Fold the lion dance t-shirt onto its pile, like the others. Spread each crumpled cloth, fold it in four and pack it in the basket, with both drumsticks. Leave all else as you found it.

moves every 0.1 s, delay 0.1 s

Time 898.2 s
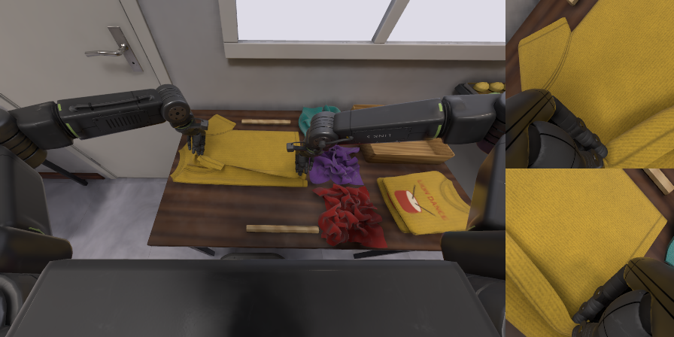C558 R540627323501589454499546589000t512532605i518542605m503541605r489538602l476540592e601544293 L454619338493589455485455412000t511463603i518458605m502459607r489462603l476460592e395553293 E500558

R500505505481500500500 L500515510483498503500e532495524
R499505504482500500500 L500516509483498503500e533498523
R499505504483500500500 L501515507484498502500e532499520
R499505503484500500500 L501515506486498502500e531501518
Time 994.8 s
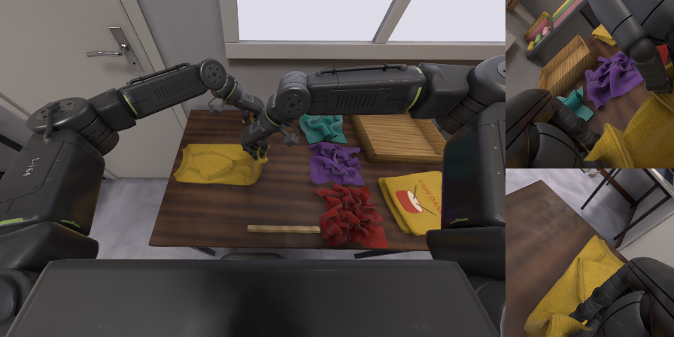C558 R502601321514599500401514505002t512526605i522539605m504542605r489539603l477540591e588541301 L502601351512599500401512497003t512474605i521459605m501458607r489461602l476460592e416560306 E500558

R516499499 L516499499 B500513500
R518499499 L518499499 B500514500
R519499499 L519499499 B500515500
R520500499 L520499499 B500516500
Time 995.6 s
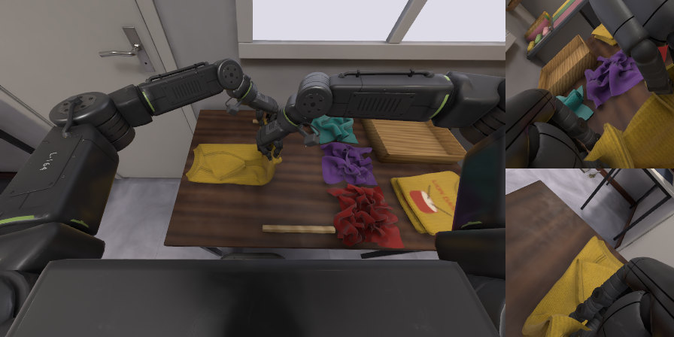C558 R512601321514599500401514505002t512526605i522539605m504542605r489539603l477540591e598543295 L513601351512599500401512497003t512474605i521459605m501458607r489461602l476460592e425559309 E500558

R521499499 L520499498 B500515500
R519499499 L519499499 B500514500
R517499499e511499490 L517499499 B500512500
R515500499 L515499499 B500510501
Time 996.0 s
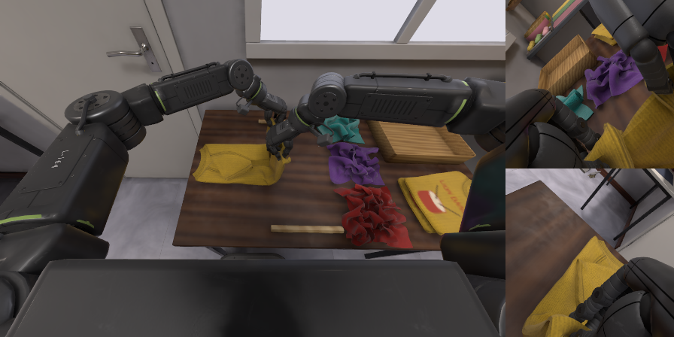C558 R519601321514599500401514505002t512526605i522539605m504542605r489539603l477540591e603544291 L520601351512599500401512497003t512474605i521459605m501458607r489461602l476460592e430559310 E500558

R513500499 L512499499 B500509501
R510500498 L510499499 B500507500
R506499498 L506499499 B500504499
hold
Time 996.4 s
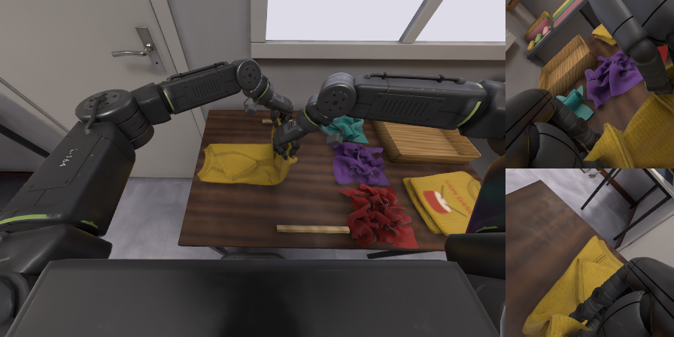C558 R523601321514599500401514505002t512526605i522539605m504542605r489539603l477540591e605544289 L523601351512599500401512497003t512474605i521459605m501458607r489461602l476460592e434559311 E500558

hold
R501500499
hold
hold
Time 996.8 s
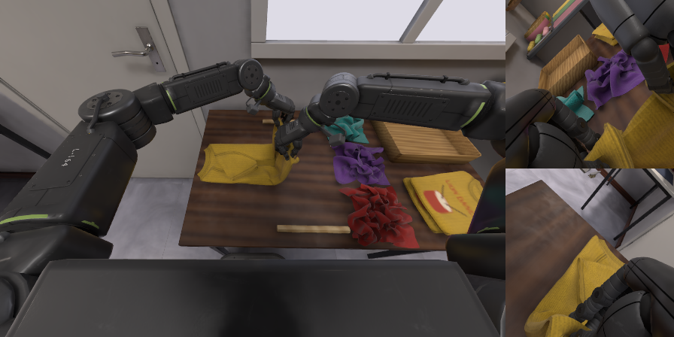C558 R524601321514599500401514505002t512526605i522539605m504542605r489539603l477540591e606544288 L525601351512599500401512497003t512474605i521459605m501458607r489461602l476460592e435559311 E500558

hold
R489495500500500497500 L489494498501500499500
R478492500500500495500 L479490498501499497500
R468490501500500493500 L469488499501499496500
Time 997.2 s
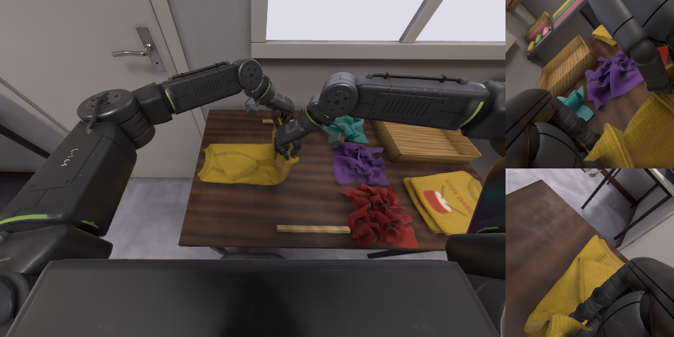C558 R523600321515599500401515505002t512526605i522539605m504542605r489539603l477540591e605544288 L524601351512599500401512497003t512474605i521459605m501458607r489461602l476460592e434559311 E500558

R464491500500500492500 L464490499500499495500
R463493500500500492500 L464493499500500495500
R464496500500500492500e459487525 L465496499500500496500
R464499500500500492500e456488524 L465498500500500496500
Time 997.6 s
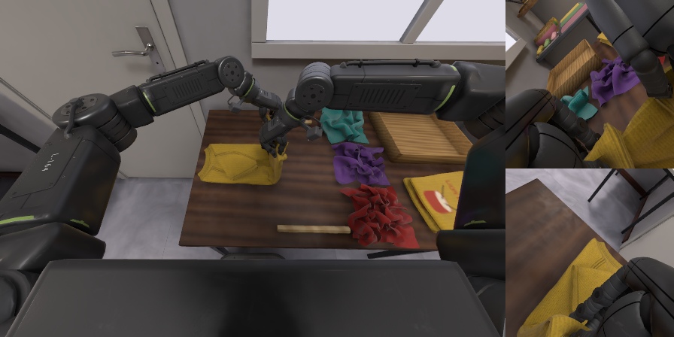C558 R515598321522598499403522505002t512525605i522539604m504542605r490539603l477540591e596540296 L515598351517599501401517496003t512474605i521459605m501458607r489461602l476460592e425560308 E500558

R464501500500500492500e455489522 L465501500500500496500
R464504499500500492500 L465504500500500495500
R465506500500500492500 L465506500500500495500
R466508499500500492500 L466509499500500496500e476510486
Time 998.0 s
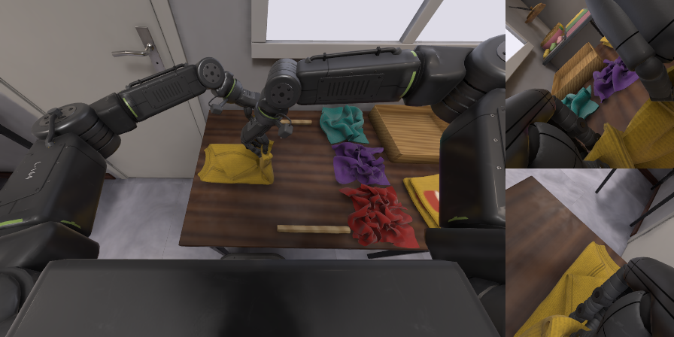C558 R503598322531595498405532505002t512526605i522539604m504542605r490539603l477540591e583536303 L504598351522598501403522496003t512474605i521459605m501458607r489461602l476460592e416563305 E500558

R467510499500500492500 L467510499500500496500e477508486
R468512499500500493500 L469512499500500496500
R470514499500500493500 L470514500500499496500
R471516500500500493500 L471516500500499496500
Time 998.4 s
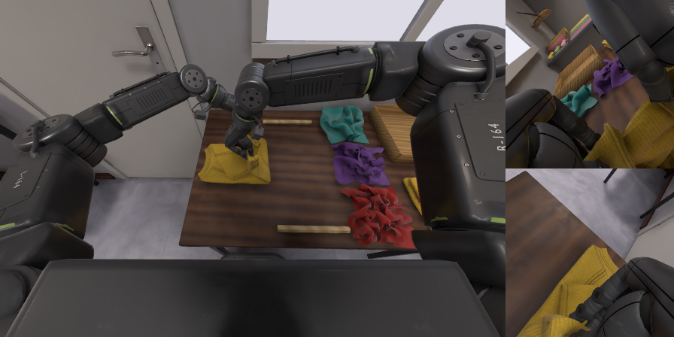C558 R493601322540592498408540505002t512526605i521539604m504542605r490539603l477540591e570536308 L494601351526596502404526496003t512474605i521459605m501458607r489461602l476460592e408565300 E500558

R473518500500500493500 L473518500500500496500
R474519500500500494500 L474520499500500496500
R475521499500500494500 L476521499
R477523499501500494500e463511502 L478522499500500497500
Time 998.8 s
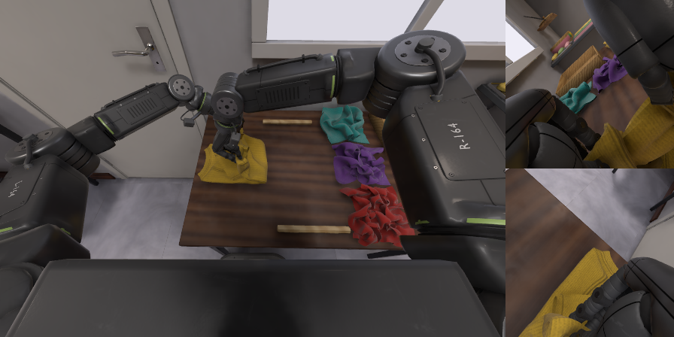C558 R485607323546589497411546504002t512526605i521539604m504542605r490539603l477540591e557538310 L486607352531595502405531496003t512474605i521459605m501458607r489461602l476460592e403570296 E500558

R479524499501500494500e464513501 L479524499500500497500
R481525499501500495500e468515500 L481525499500500497500
R483526499500500495500e471523500 L483526500500500497500
R485527500500500496500e477527499 L486528500500499497500
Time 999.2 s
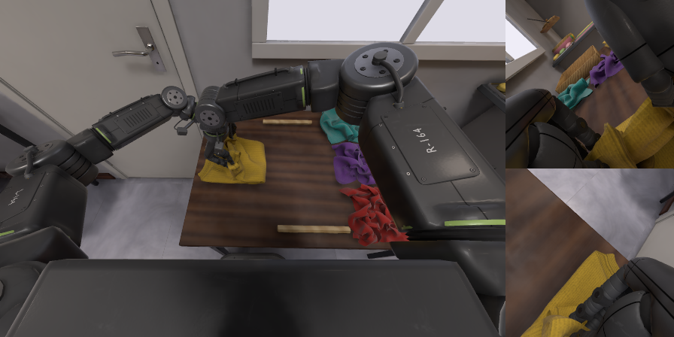C558 R478614323552585497415552505002t512526605i521539604m504542605r490539603l477540591e547542311 L479614352534594502406534496003t512474605i521459605m501458607r489461602l476460592e401574293 E500558

R487529499500500496500e479533499 L488528499
R490530499500500496500e482536497 L490529499500499498500e501514496
R492528499501500496500e485536497 L491527499501500498500e504514496
R495520499 L494521499
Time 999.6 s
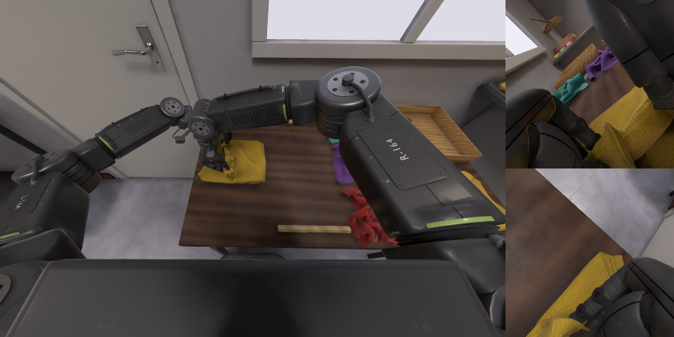C558 R475622323556583496417556504002t512526605i521539604m504542605r490539603l477540591e540550310 L476622352536593502407536495003t512474605i521459605m501458607r489461602l476460592e400578290 E500558

hold
hold
R500501499
hold
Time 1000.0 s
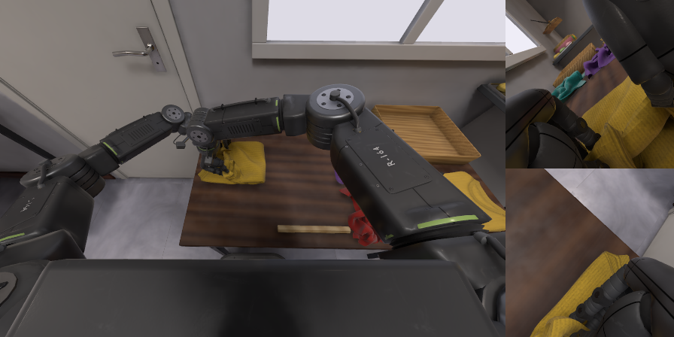C558 R474627323558582497418558505002t512526605i521539604m504542605r490538603l477540591e537557310 L474627352537593502407537496003t512474605i521459605m501458607r489461602l476460592e401581289 E500558

hold
hold
hold
hold
R502499499 L502498499
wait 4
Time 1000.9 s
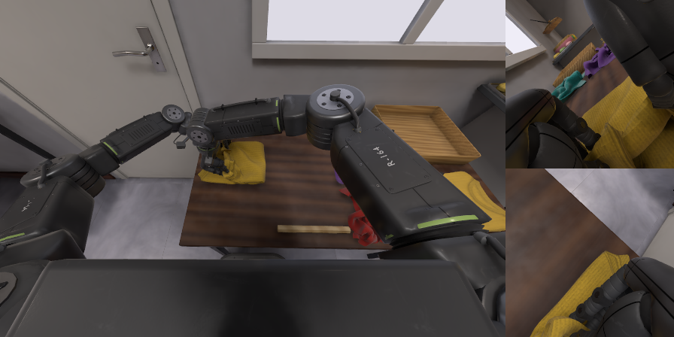C558 R474627323557582497418557505002t512526605i521539604m504542605r490538603l477540591e537557310 L475627352537593502407537496003t512474605i521459605m501458607r489461602l476460592e401581289 E500558

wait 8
Rt502515495i496497498m500501499r499506501l498506502 Lt502484495i496506498m502502498r499494501l498495501
Rt501499499i497513502m500511500r499517502l497519503 Lt501501499i498491501m501488500r499485502l497482502
Rt501486500i498525502m500525501r499526500l500524501 Lt501514499i497475500m501477499r500475500l500472500
Rt501483500i499529500m500523500r500523499l502523499 Lt501517499i500475500m501477498r501477499l501478499
Ri499520499m500515500r501514498l503511499 Lt500516499i498481498m502485498
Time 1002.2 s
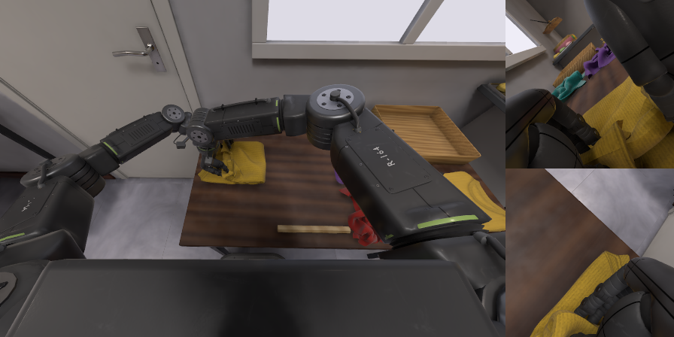C558 R474627323557582497418558505015t512524604i519549607m504553606r488554604l474556594e537557310 L475627352537593502407537496015t512476605i519450607m502447607r488447604l474444594e401581289 E500558

Ri499510498m500506499r501507499l501508498 Lt500507500i499491498m501493499r501493499l502494499
Rt500498500 Lt500502500i499497499
Rl500503499
hold
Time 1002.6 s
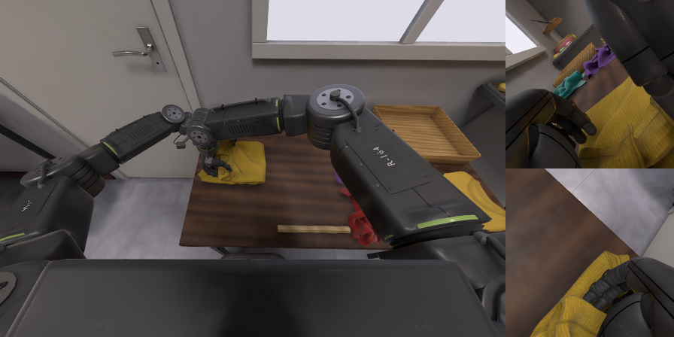C558 R474627323557582497418558505046t512510605i518569605m504568605r489569602l476570592e537557310 L475627352537593502407537496047t513491604i518432605m503431605r490431602l477430592e401581289 E500558

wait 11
R500497499500500502500 L500497499500500502500
R500494499500500505500e510506501 L499494500499500504500
R499491499500500508500 L498491500499500508500
R499488499500500511500 L497488500499500510500
R499486499500500512500 L497486500499500512500
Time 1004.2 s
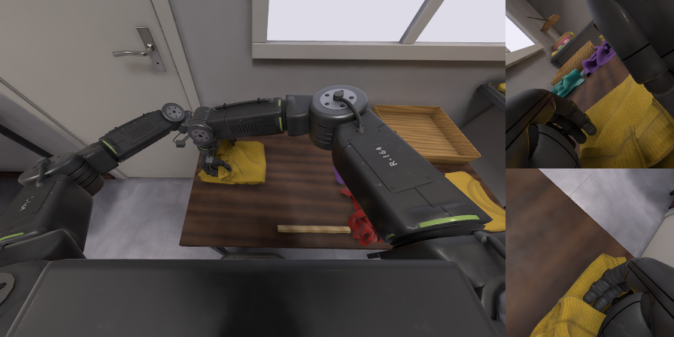C558 R473626323554584497416555505046t512510605i518569605m504568605r489569602l477571592e539558310 L474626352534594502406534495046t513490604i518431605m503431605r490431602l477430592e401580290 E500558

R499485499500500513500 L496484500499500513500
R499484499500500514500 L496484500499500514500
R499485499500500513500 L496485499499500514500
R499486499500500512500 L496486500500500512500
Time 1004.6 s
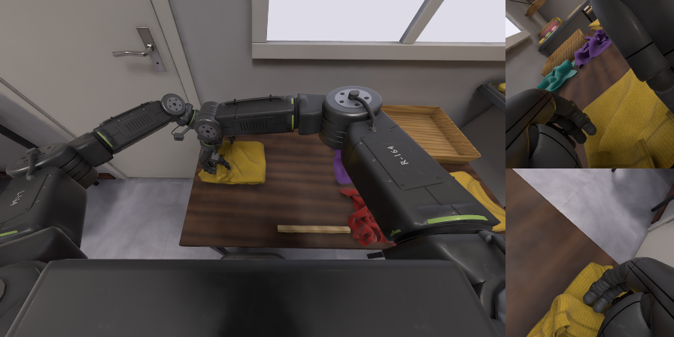C558 R472622323543590497410543505046t512510605i518569605m504568605r489569602l477571592e546558311 L472622352522598501403522495046t513490604i518431605m503431605r490431602l477430592e400574292 E500558

R499488499500500510500 L497488499500500510500
R500492499500500507500e511505500 L497491500500499507500
R500495499e508506499
R501498499500500502500 L500498499
